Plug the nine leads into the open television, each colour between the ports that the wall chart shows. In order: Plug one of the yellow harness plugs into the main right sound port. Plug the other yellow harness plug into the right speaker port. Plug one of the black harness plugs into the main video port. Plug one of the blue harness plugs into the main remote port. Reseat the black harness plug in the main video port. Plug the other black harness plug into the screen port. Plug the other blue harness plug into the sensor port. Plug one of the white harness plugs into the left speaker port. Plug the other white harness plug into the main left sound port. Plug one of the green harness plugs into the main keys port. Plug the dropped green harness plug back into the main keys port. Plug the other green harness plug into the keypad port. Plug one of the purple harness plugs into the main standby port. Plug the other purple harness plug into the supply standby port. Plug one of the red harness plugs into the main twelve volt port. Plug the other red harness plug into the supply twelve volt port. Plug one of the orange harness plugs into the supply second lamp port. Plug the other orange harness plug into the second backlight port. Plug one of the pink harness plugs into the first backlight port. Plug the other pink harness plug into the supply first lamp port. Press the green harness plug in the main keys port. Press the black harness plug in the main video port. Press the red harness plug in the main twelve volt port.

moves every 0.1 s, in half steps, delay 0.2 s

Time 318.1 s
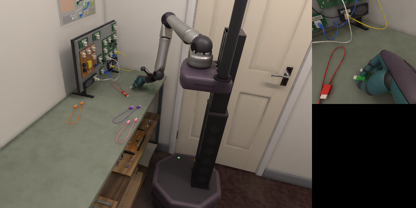C533 R472704617437577487475496597002t516534625i516558625m507544566r490542559l478541553e526586628

Rt500495500i500504500
Rt499491500i500508499m500500502r500500502l500500501
Rt498490500i499509499m500498504l500499504
Rt497491500i499505500
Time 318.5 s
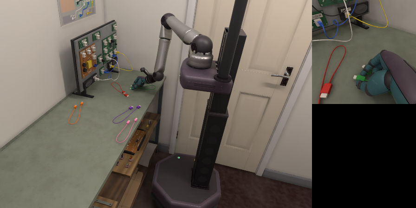C533 R472704617437577487476496597006t518532624i516562626m507544566r490542559l478541554e526587628

Rt496492500m500499504r500500502l501499504
Rt496494500r500500502
Rt495495500i500499500
R504500499t496497500i500498499m499501503r500498504l500500501
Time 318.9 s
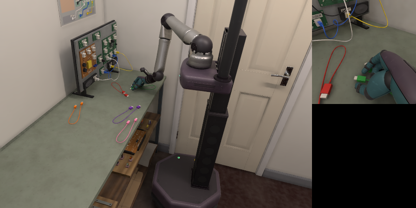C533 R472704617437576487476496597014t517526624i515568626m507542571r490542562l479539558e526587628

Rt498504500i501494499m499501502r500498503
Rt499510499i501490498m500501498r500499499l500500498
Rt499512498i501489497m500500497l501500497
Rt498499501i499504501m500500502r500500501l501500501
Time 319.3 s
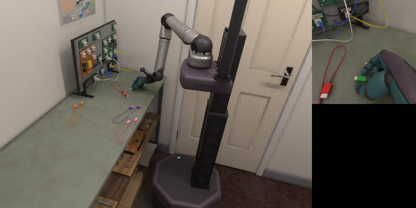C533 R472704617437576487475497597010t517528624i516563625m506543572r490540565l478539559e526587628

Rt498493502i499508502m500500502r500500502l500500502
Rt497491502i499509502m500500502l500500502
Rt497491501i500504500m500500501r500500501l500500501
R501498498t497492501i500501500r500500501
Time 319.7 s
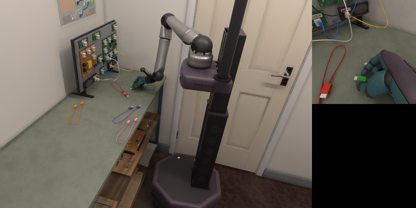C533 R472704617437576487476496597009t517531624i515566625m506543573r490540565l478539559e526587628

R501484498t497492501
R501468498t496493501e508472498
R501450498504496501500t497496500e514456498
R503434497509492502500t501503499
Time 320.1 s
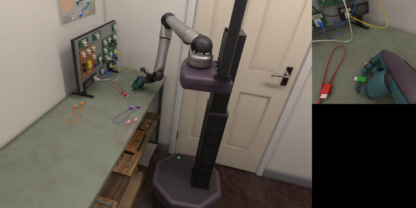C533 R472702617437577487475496597018t514523625i515568625m506543574r490540566l479539560e527585628

R503408497516482504500t502505499
R505384496523472506500
R505370494528466508500
R504368493529462508500
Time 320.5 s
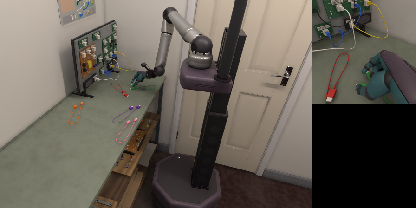C533 R472689617437577487468489594015t515526624i515567625m506543574r490540566l479539560e530573626

R504374493532462509500
R503382491532460509500
R505390490532460509500
R505396488529460508500
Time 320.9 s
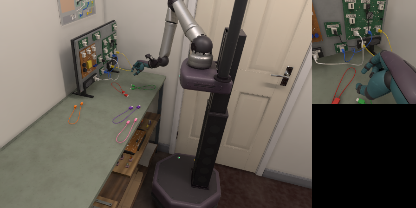C533 R473669616436576487450472582014t515526624i515567625m506543574r490540566l479539560e536555620

R505402488529462508500
R504408486531462507500
R504416486532460509500
R504422486532460509500
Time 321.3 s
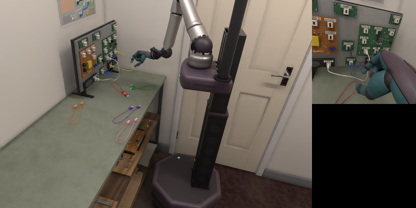C533 R473652614436576487436457563014t515526624i515567625m506543574r490540566l479539560e543541612

R504430486530460510500
R504436486529462508500
R504444484529462508500
R504450484531460507500
